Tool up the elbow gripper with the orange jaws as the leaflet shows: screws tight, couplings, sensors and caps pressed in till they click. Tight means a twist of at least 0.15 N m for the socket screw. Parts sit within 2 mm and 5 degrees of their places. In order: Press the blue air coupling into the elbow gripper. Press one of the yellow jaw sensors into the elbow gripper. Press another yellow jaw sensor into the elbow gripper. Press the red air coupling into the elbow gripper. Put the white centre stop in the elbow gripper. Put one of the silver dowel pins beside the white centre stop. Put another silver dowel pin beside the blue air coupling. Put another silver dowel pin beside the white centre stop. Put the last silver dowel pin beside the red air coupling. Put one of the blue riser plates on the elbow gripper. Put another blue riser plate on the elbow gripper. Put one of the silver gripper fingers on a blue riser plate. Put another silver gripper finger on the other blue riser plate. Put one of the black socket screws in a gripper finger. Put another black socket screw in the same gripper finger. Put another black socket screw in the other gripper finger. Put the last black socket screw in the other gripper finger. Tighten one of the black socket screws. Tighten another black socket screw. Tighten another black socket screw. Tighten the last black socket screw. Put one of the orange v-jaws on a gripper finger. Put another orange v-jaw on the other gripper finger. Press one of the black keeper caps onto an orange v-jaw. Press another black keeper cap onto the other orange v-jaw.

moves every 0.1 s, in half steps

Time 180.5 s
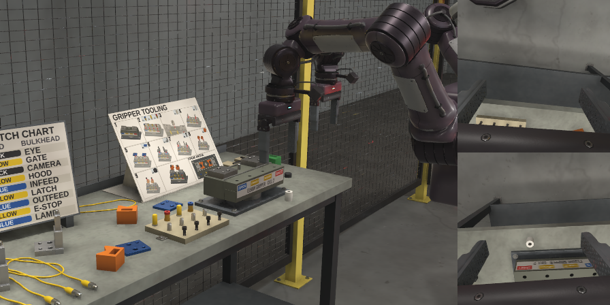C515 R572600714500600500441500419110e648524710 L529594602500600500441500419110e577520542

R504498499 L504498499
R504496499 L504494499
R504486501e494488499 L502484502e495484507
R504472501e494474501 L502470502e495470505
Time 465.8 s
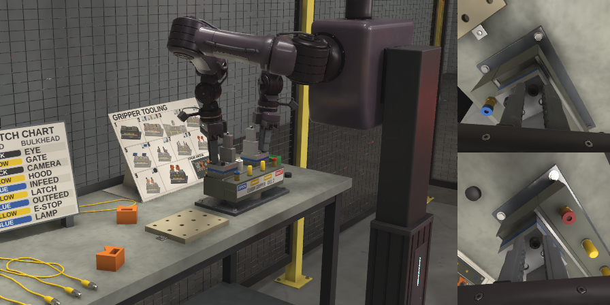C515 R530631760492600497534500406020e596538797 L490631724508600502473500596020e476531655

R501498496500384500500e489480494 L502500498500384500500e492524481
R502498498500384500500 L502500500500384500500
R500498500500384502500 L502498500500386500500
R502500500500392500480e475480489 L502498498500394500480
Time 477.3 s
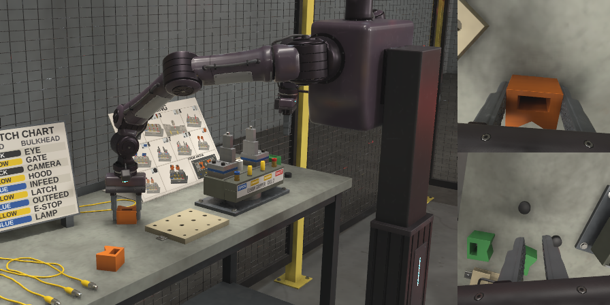C515 R553625797499600500476500403020e623530799 L429663683500600500400500492055e473552638

L504498499500500500490
L502498498500500500490
L502498498
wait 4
L504480499500504500500
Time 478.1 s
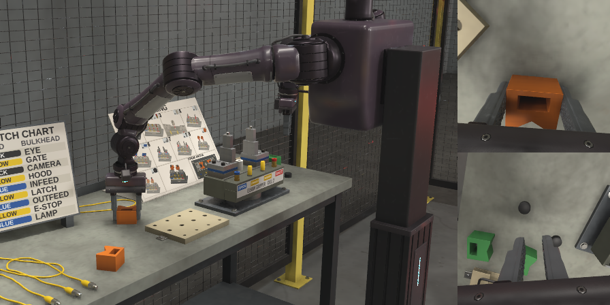C515 R553625797499600500476500403020e623530799 L429663683500600500400500492055e473552638

L504458499500510500500e498474498
L507436503500522500500e497460495
L511422504500534500500e496454489
L519414510500546500500e499458484
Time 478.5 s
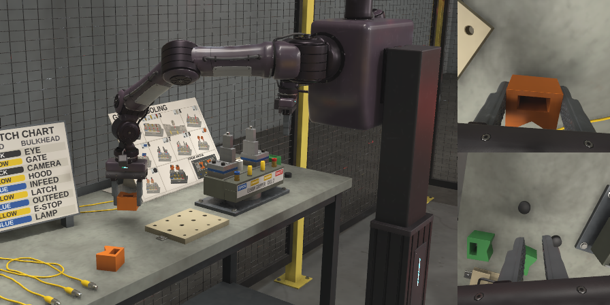C515 R552625797499600500476500403020e623530799 L429653684500600500400500505055e473543634

L524412515500554500500e502458489
L531416522500560500500
L536422525500562500500
L541428530500564500500
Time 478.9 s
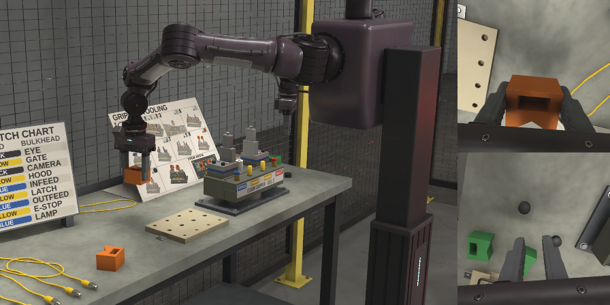C515 R553626797499600500476500403020e623530799 L436632689499600500414499551055e473533630

L546436533498566500500
L549444537498566500500
L551448536500568498500
L553454538500568498500e507466523
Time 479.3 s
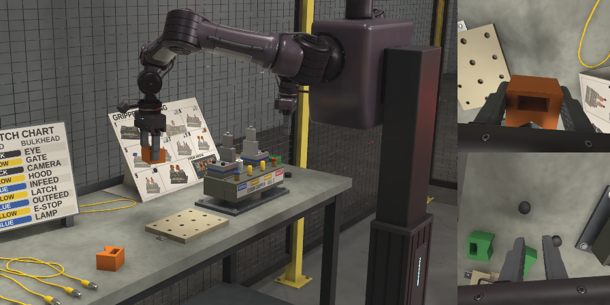C515 R553626797499600500476500403020e623530799 L446619697499600500451500587055e475525632

L553458538500568500500e508466529
L553462540500570500500e508470529
L555466540500570500500e509472533
L556468541500570498500e509474535
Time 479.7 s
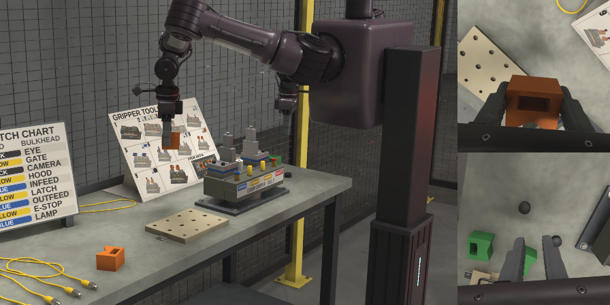C515 R553625797499600500476500403020e623530799 L458611706499600500503500600055e477518637

L556472541500570498500e512476536
L558474541502570500500e512478538
L558476541502570500500e514476540
L558476541500570500500
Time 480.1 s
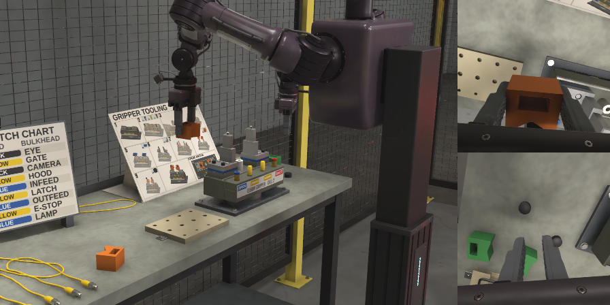C515 R553626797499600500476500403020e623530799 L470605716500600500554500584055e480512645

L560480543500570500500
L560480545502570500500
L558482543500570498500
L560482545500568498500
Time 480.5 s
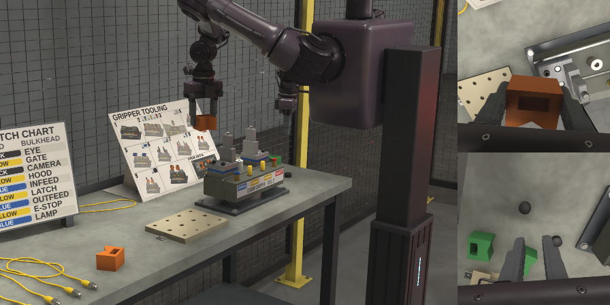C515 R553626797499600500476500403020e623530799 L483601726500600500590500543055e484507654

L563482546502566500500
L565482546502566500500e535476552
L565484546500564500500
L568486549500562500500
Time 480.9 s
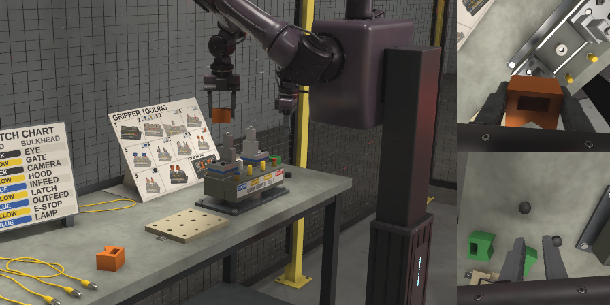C515 R553626797499600500476500403020e623530799 L497598737500600500600500494055e491502665

L570490551502560500500
L568494551502556500500
R499498496 L565502548500550500500
L557512539500540500500
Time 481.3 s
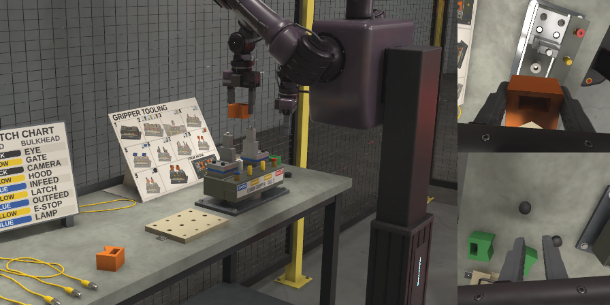C515 R553626797499600500476500403020e622530799 L513597749500600500588500452055e501500677

L545522531502530500500
L526526517502518500500
L511524506
L504514499500502500500
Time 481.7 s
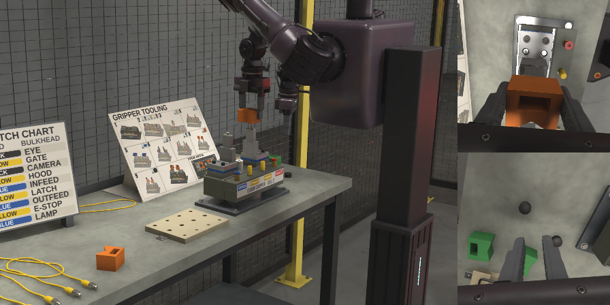C515 R553626798499600500476500403020e622530799 L519603754500600500579500439055e505503684

hold
hold
hold
hold
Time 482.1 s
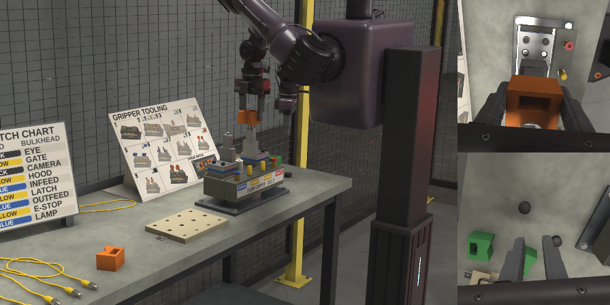C515 R553626797499600500476500403020e622530799 L520603754500600500579500439055e505504684

hold
L499498494
hold
hold
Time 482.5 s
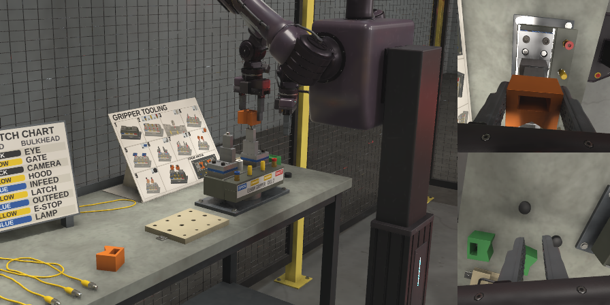C515 R553626797499600500476500403020e622530799 L519603754500600500579500439055e505504684

hold
L501500496
L501504496
L499506496
L499508496
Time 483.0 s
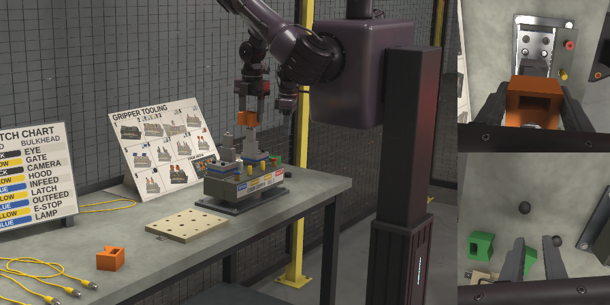C515 R553626797499600500476500403020e622530799 L519605754500600500579500439055e505504684

L501510496
L501510496500500502500
L501508496
L501506496
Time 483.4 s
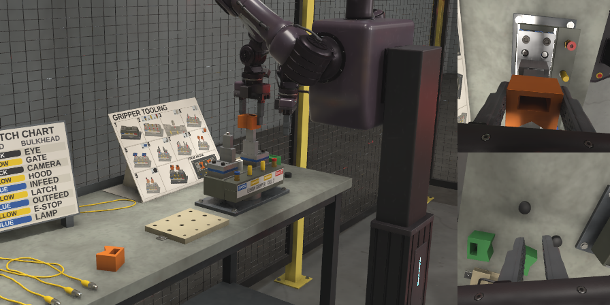C515 R553626797499600500476500403020e622530799 L519607754499600500579500439055e505505685

L501508496
L499508496
L499508496
L500508498
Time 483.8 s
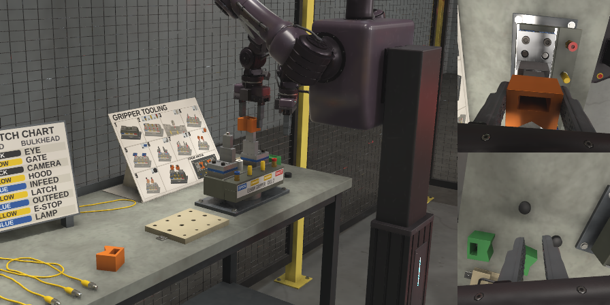C515 R553626797499600500476500403020e622530799 L519609754499600500579500439055e504506686

L502510498
L501508496
L501508496
L501508496
